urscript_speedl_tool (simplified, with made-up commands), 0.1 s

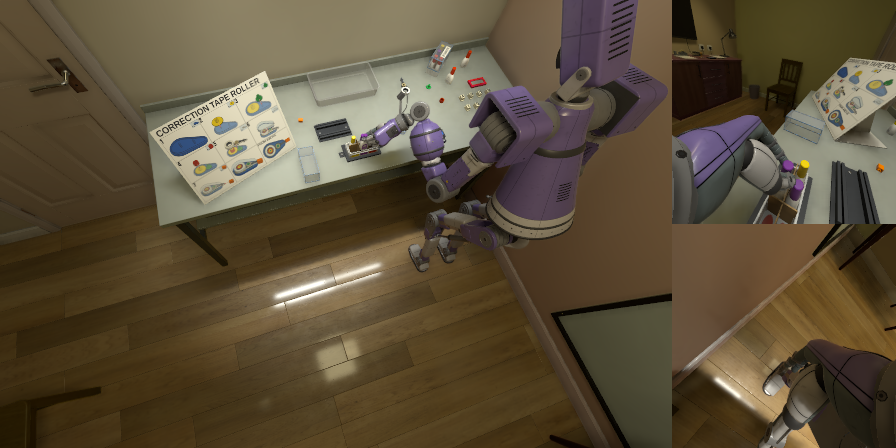R 920 1507 726, -33 86 40, 27 49 -83, 96, tips 15 -12 123, 21 106 124, 4 106 125, -13 107 122. L 172 1011 781, -56 75 35, 53 0 85, 4, tips 15 -33 125, 16 -61 126, 6 -44 68, -10 -42 61. Base. Camera 1917, 5 93 37, 100 -5 0

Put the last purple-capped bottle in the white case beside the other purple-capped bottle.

right: speedl(in_tool([0.000, 0.000, 0.000, 0.00, 0.00, 0.00]), a=5)
right: rq_move(0)
right: set_thumb([0.000, 0.000, 0.000])
right: set_index([0.000, 0.000, 0.000])
right: set_middle([0.000, 0.000, 0.000])
right: set_ring([0.000, 0.000, 0.000])
left: speedl(in_tool([-0.043, -0.005, 0.034, 0.00, 0.00, 0.00]), a=5)
left: rq_move(255)
left: set_thumb([0.000, 0.000, 0.000])
left: set_index([0.000, 0.000, 0.000])
left: set_middle([0.000, 0.000, 0.000])
left: set_ring([0.000, 0.000, 0.000])
set_base([0.000, 0.000, 0.00])
